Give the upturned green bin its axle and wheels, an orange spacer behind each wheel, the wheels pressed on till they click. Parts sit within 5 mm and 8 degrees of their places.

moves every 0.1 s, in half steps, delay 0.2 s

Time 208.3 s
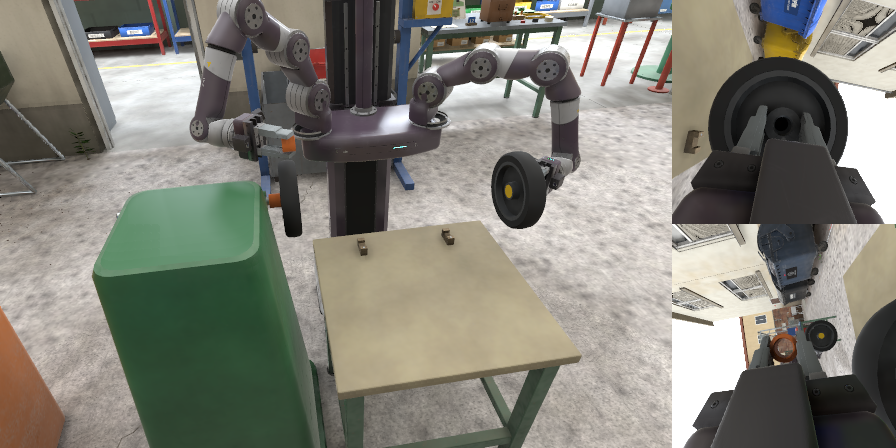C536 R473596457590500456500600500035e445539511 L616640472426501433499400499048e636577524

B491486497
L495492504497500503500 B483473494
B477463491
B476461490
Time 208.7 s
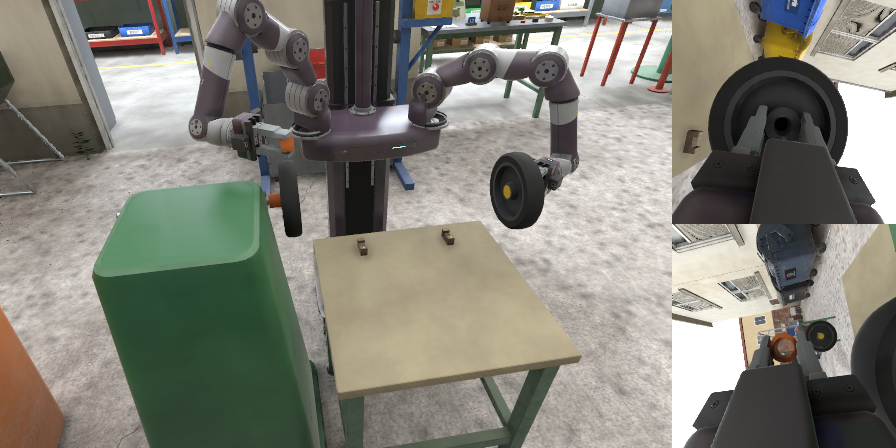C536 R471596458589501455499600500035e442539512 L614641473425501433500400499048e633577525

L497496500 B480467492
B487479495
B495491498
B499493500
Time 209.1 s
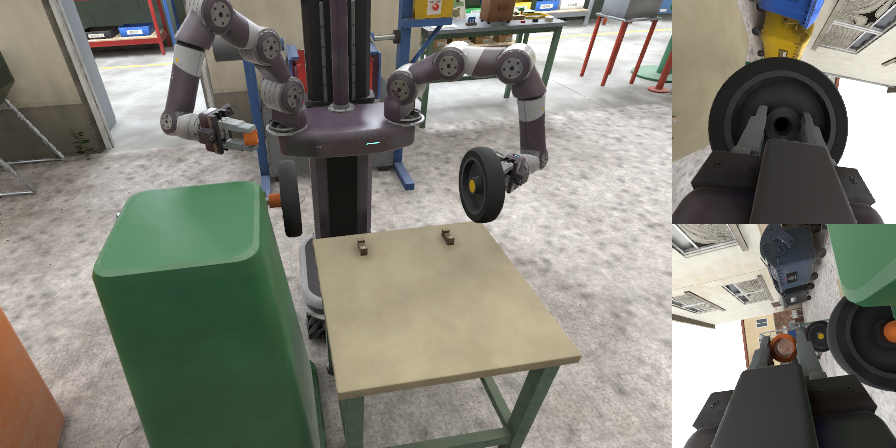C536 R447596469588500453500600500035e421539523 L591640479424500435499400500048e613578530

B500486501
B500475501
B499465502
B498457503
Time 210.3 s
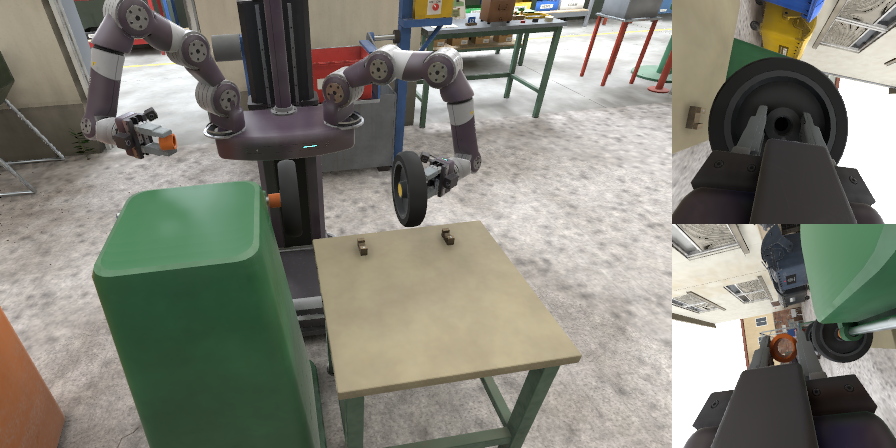C536 R396596463589500454500600500035e365539517 L540640477425500434500400500048e557577528

B498441503
B498446503
B499452503
B499459502
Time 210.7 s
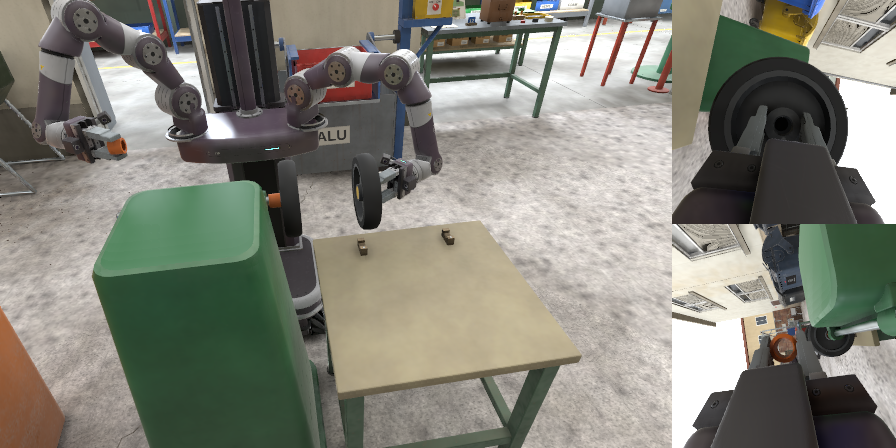C536 R370596460590500456500600500035e339539513 L514640475426500433500400500048e531577527

B499467502
B499477502
B499487501
hold
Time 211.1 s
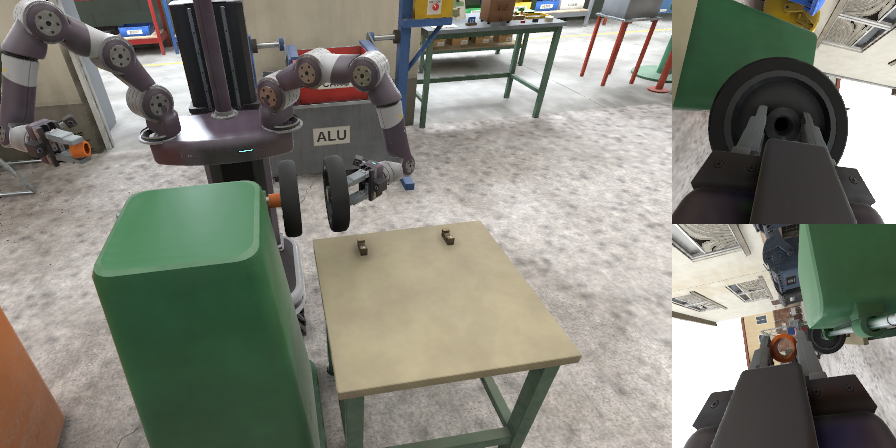C536 R353596458590500456500600500035e325539511 L497640474426500433500400500048e516577526

hold
hold
hold
hold
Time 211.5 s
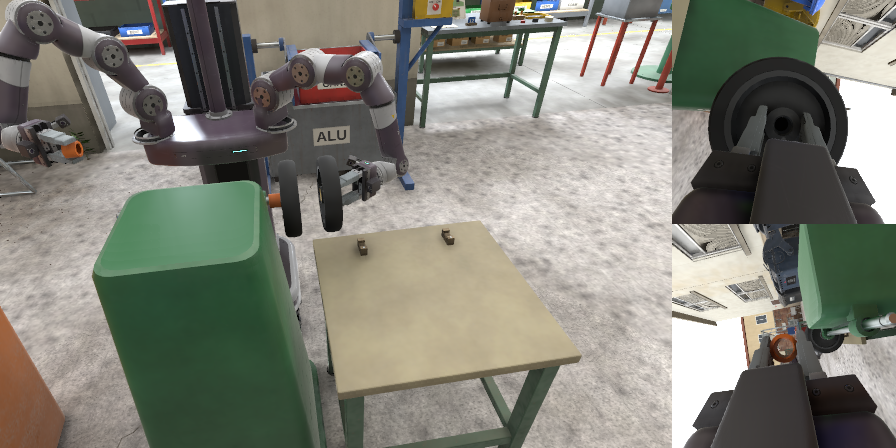C536 R352596458590500456500600500035e324539511 L496640474426500433500400500048e515577526

R496516501 L490494501
R497536500 L482494500
R497564497 L469494498
R498588494 L458494497
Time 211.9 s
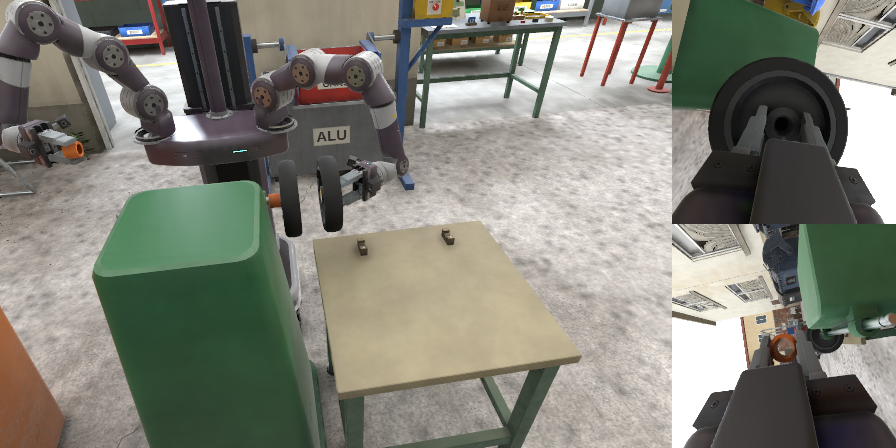C536 R352598458590500456500600500035e322541509 L495640474426500432500400500048e515577526

R496600493 L454494495
R496604495 L456494498
R497602497 L466494500500502503500
R499596496 L479494500
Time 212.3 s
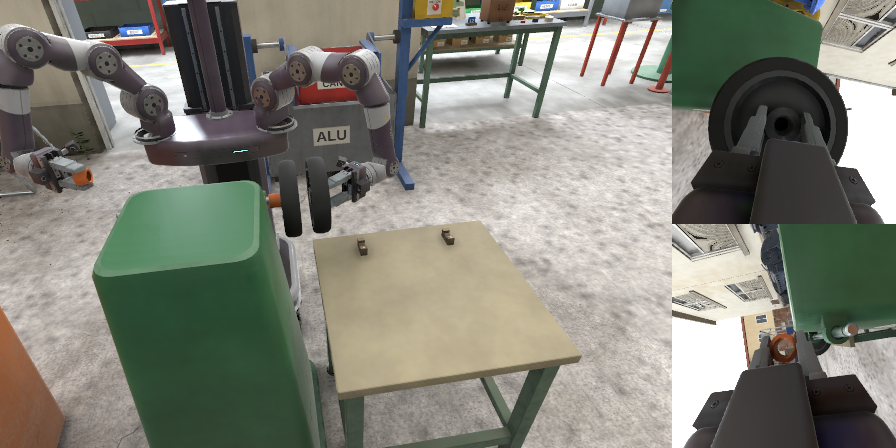C536 R351618456590500457500600500035e314558499 L486640473426500432500400500048e512575523

R499576496 L490494501
R499552498
R500526500
R500506500500500500500
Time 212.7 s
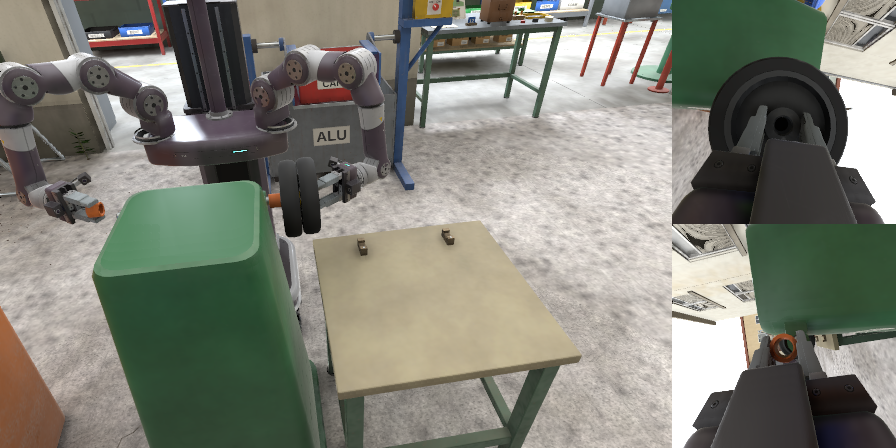C536 R351637455590500457500600500035e310573493 L482640472426500433500400500048e510574522

hold
hold
hold
hold
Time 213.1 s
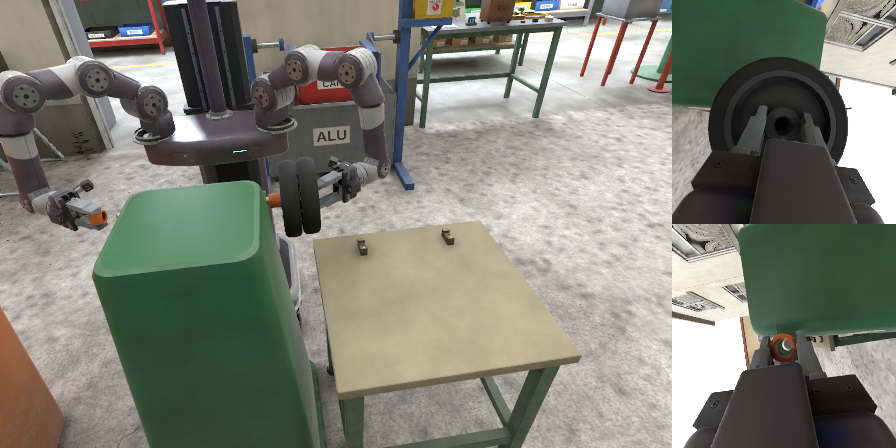C536 R351639454590500457500600500035e309574493 L482640472426500433500400500048e510574522

hold
R507500502
R515502503
R524502503
R531500505
R534498505
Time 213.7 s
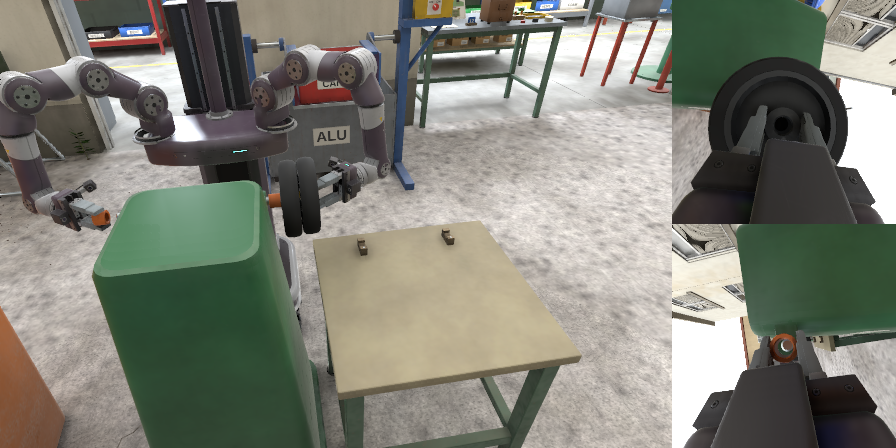C536 R354640454590500456500600500035e311574492 L482640472426500433500400500048e510574522

R532498507
R539500509
R545498509
R548498509
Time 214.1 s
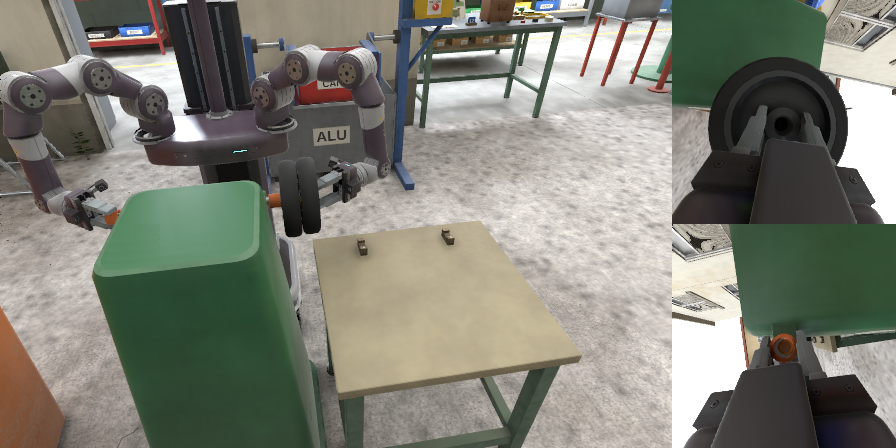C536 R363640455590500456500600500035e316573489 L482640472426500433500400500048e510574522

R546498510
R532498509 L504494505
R517498507 L511492504
R505498503 L521474506
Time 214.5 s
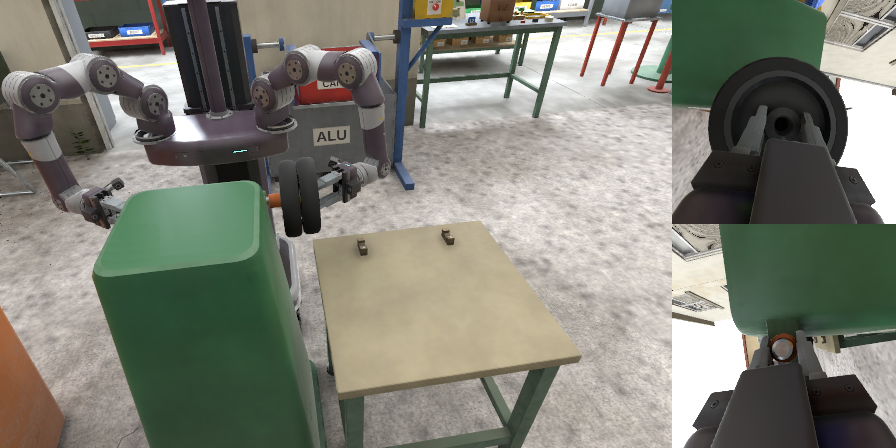C536 R372640457590500456500600500035e322572487 L483640473426500433500400500048e511574522

R501498502499500498531 L528452505
L522424504
L510402502
L503390500
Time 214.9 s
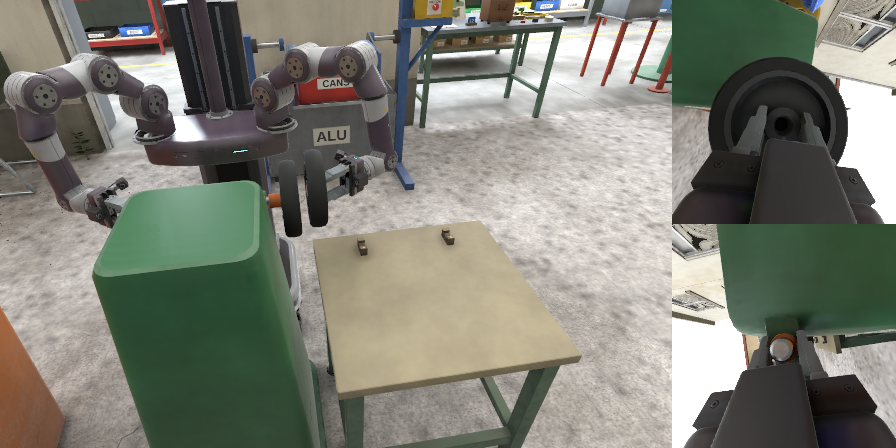C536 R374640457590499456500600500066e323573486 L488631473426500433500400500048e510567525

R495498504 L500388500
R485498513 L497388497
R474496525 L492388494
R459486538 L482390492
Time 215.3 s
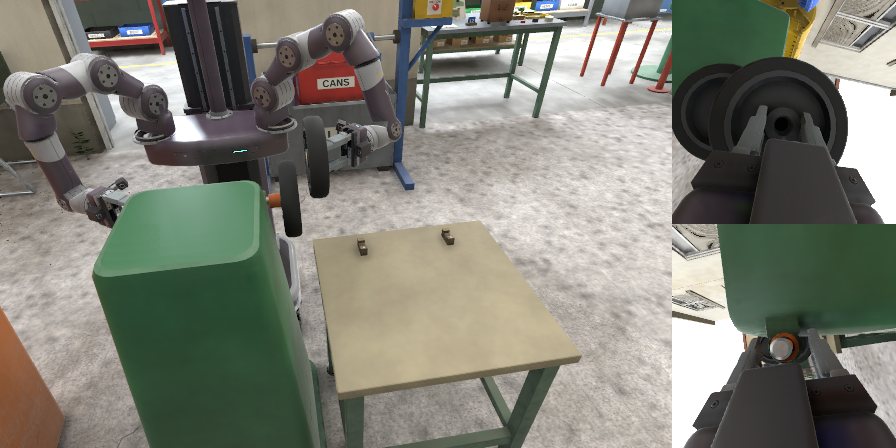C536 R372640458590499456500600500066e321573487 L488607473426500433500400499048e500549531

R450470546 L468398488
R459442538 L450412482
R474416522500498500503 L432430477
R497402505 L417456474
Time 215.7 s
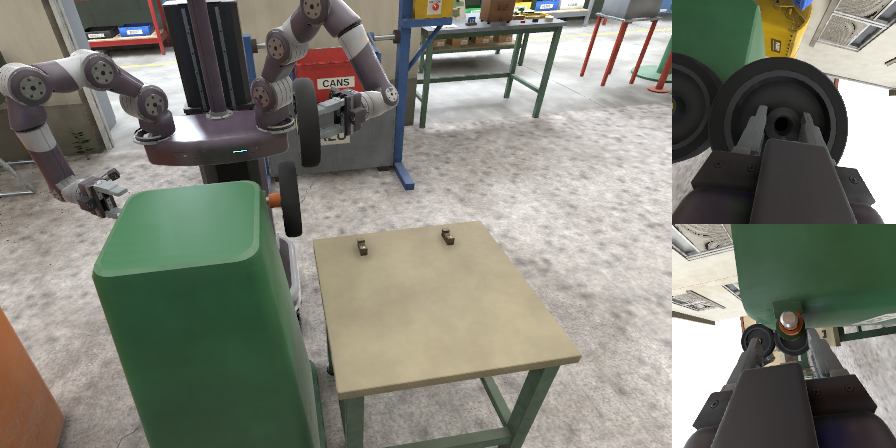C536 R363633466590500456500600500066e314566496 L481586469426500433500400499048e487535535

R516398494 L405480476
R535400483 L399496478
R547406475 L398506480
R559414470499500498500 L398514483
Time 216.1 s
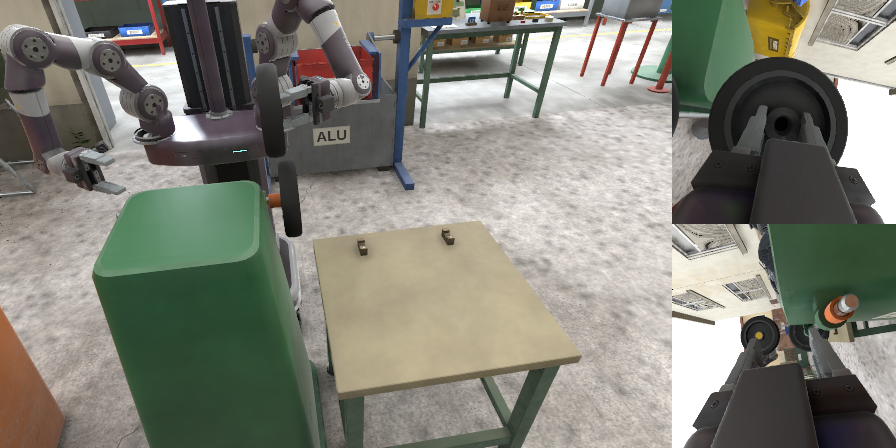C536 R366612465590500457500600500069e324546504 L461581463426500432500400500048e473529535

R569420467499500498503 L398518485
R579428469 L398518485500502500500
R583438471 L399518487
R584450478 L404516490
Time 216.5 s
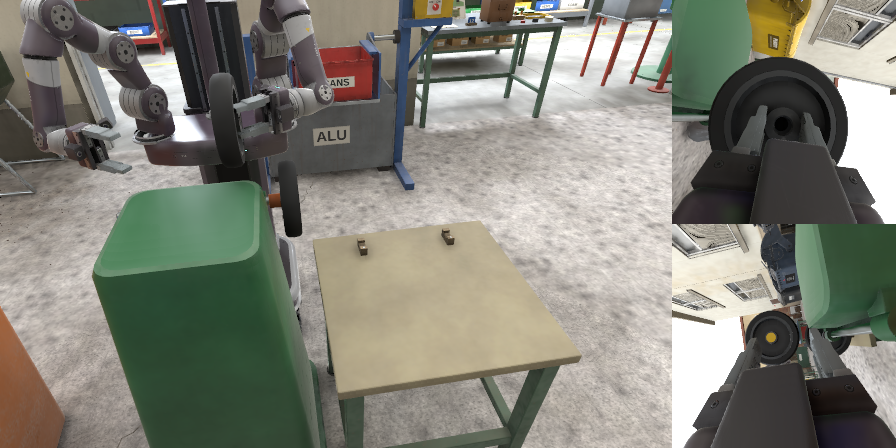C536 R381596458590501457499600500072e340534510 L438584458427500432500400500048e463528533

R582462485 L417514493
R560474493 L444510496
R535486501 L470504499
R515494503 L489500502
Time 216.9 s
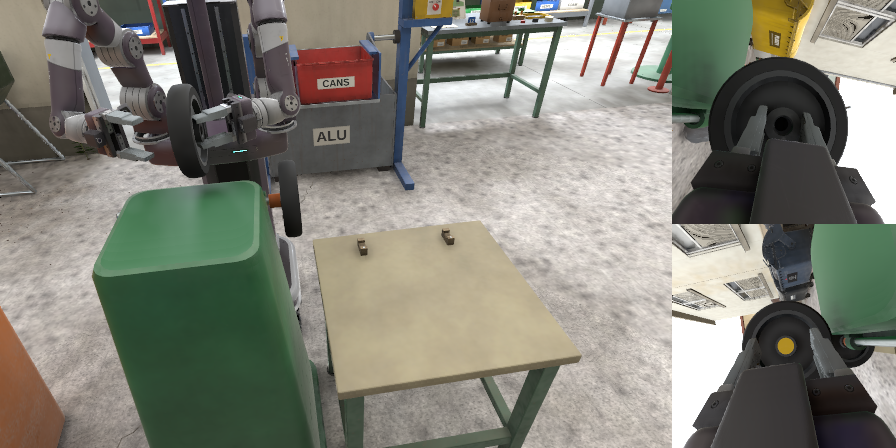C536 R397588453590500457500600500072e350530514 L420588456426500432500400500048e456529529

R505498503
hold
hold
hold
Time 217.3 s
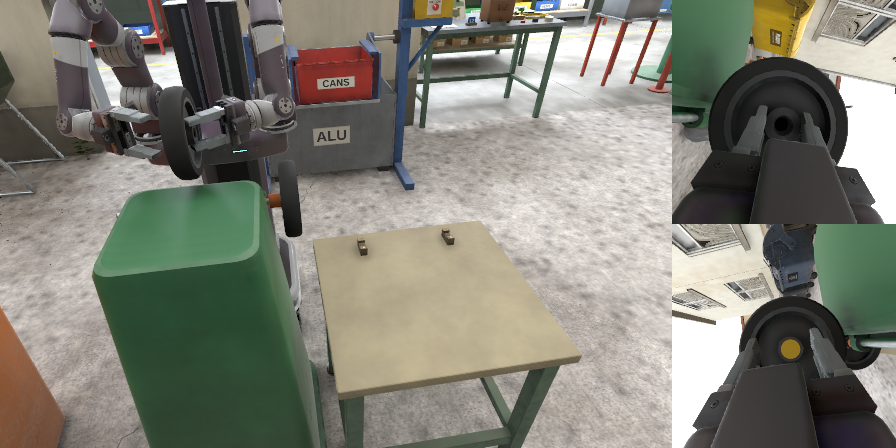C536 R399587453590500457500600500072e351530514 L418588456426500433500400500048e455529529

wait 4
R512500505
R525504510
R539506514
R547504515
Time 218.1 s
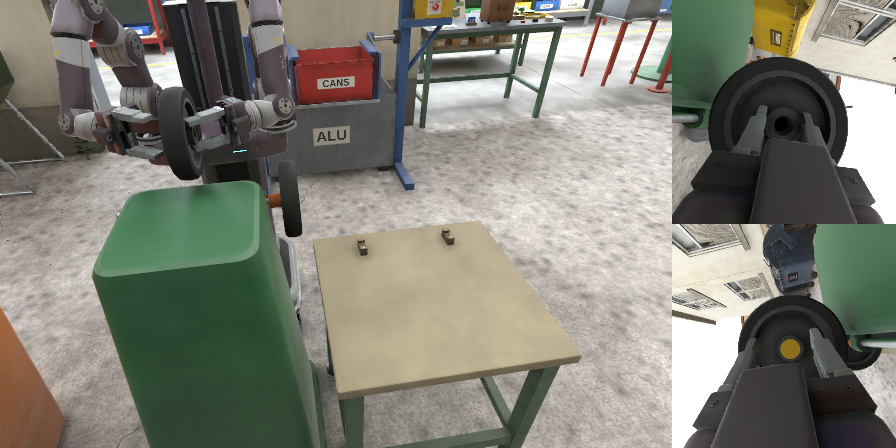C536 R402588454590500457500600500072e352530514 L418588456426500433500400500048e455529529

R539500511
R525498507
R511498506 L500494503
hold
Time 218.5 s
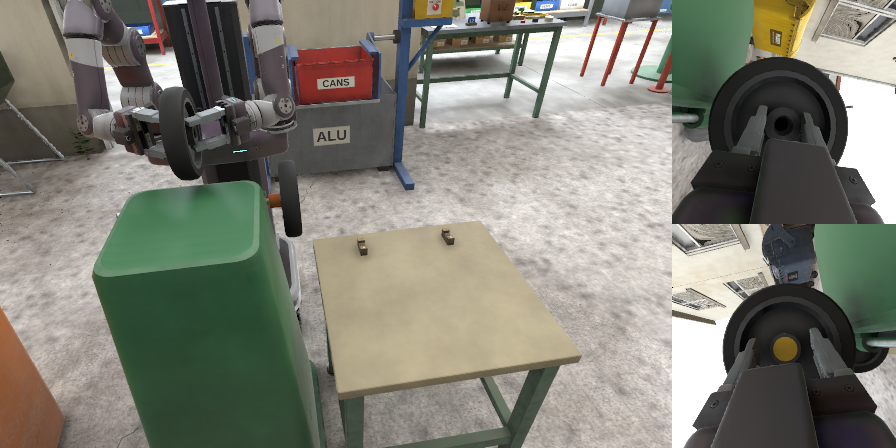C536 R410589456590500457500600500072e356530514 L418588456426500433500400500048e455529529

R498498501
R498498501500502500460
R500498503500502500460
R500498503500500500460
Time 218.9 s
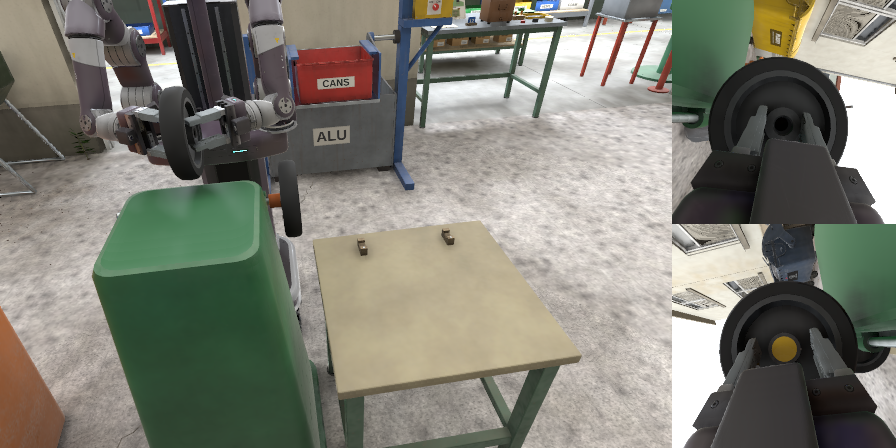C536 R410589456590500456500600500070e357530515 L418588456426500433500400500048e455529529

R500498503500498500460
R500498503500500500490
R500498503500500500490
R500498503500500500490
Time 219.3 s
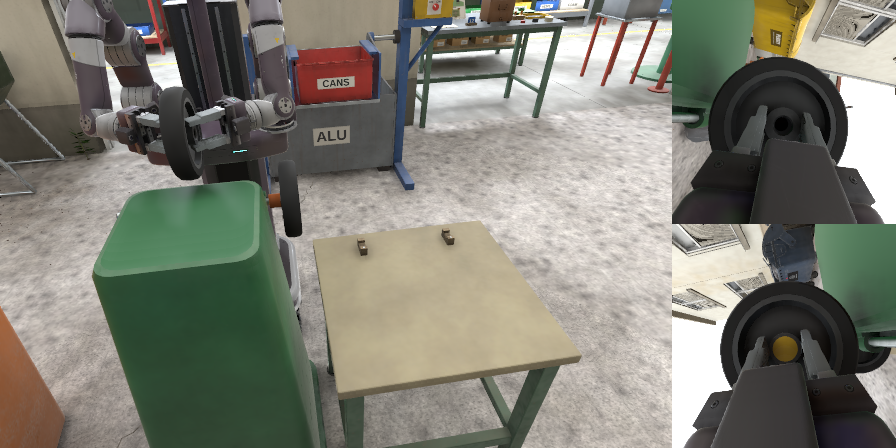C536 R410589456590500456500600500048e357530515 L419588456426500433500400500048e455529529

hold
L500496503500500500524
hold
L500500503
hold
L503500503
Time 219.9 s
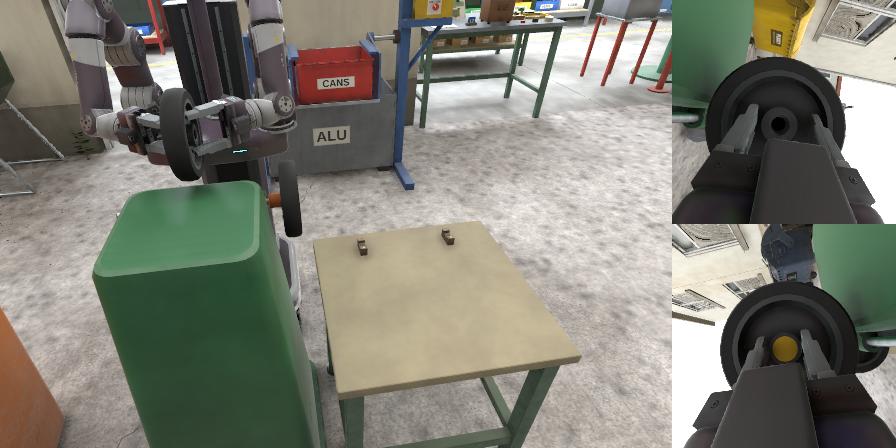C536 R410590456590501456499600500048e357530515 L419588456426501433499400500072e455529529

L511500504
R496494501 L525498507
R480494499 L550498512
R459494496 L573498514500502500500
